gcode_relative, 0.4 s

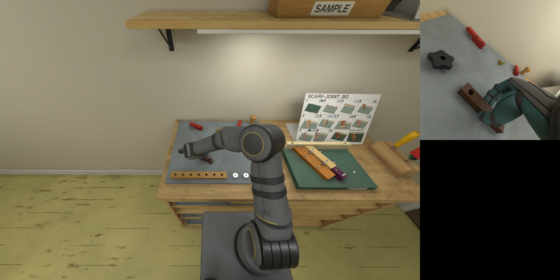R 469 195 891, 0 0 -100, 88 -48 0, 21, tips 13 23 104, 20 56 105, 5 57 105. Base. Head 0 49. Camera 18 159 1545, 66 0 -75, 0 -100 0

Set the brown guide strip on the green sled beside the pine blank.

G91 G1 X0.0 Y0.0 Z0.0 A0.0 B0.0 C0.0 S4.0
M100 (thumb) 0.1 0.7 0.1
M100 (index) 0.1 -1.9 0.2
M100 (middle) -0.1 -3.2 0.0
